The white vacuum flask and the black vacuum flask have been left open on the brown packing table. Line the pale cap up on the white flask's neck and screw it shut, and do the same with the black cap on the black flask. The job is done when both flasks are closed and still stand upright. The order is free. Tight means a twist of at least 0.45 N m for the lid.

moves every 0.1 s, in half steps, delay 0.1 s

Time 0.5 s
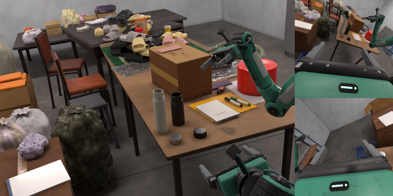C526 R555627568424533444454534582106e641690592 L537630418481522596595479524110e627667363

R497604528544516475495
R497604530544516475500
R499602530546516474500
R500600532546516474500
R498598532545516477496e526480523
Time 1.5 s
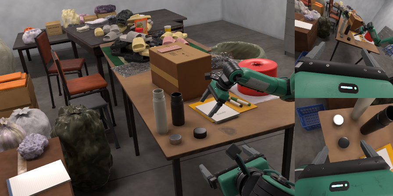C526 R551685586448584516482470594097e660680606 L537630418481522596595479524110e627667363

R484568516505504482497
R488538508499502490497
R497512503499500496500
hold
hold
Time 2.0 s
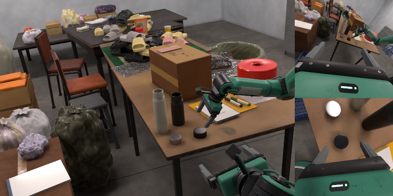C526 R548698589458588521481468593094e655678608 L537630418481522596595479524110e627667363

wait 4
R504496499
hold
R503496497
hold
hold
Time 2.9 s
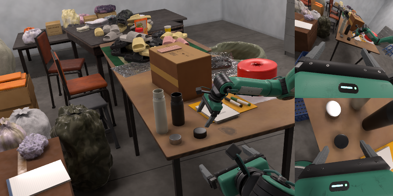C526 R548698589458588521481468593094e655678608 L537630418481522596595479524110e627667363

R502500499499500498500
R499508503495500491500
R497520503490500482497
R494532502486500471500
R490540503482500464500e442468521
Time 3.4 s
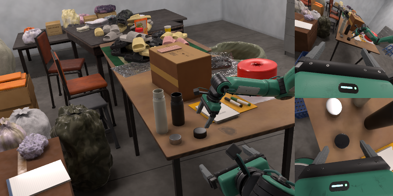C526 R548701590465592518478474594091e652678608 L537630418481522596595479524110e627667363

R491544505479500463500e437466518
R492546507481500462489e437484501
R495550504486500471500
R498550501491500484495
R502542499496500493500
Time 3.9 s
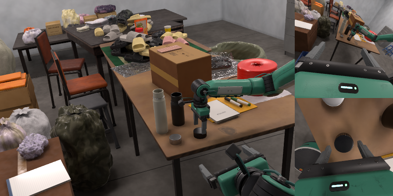C526 R545714591497600502474497596080e637673610 L537630418481522595595479524110e627668363

R502530499499500498494
R502516499
R502504499501500502493
hold
R501496497500500500490
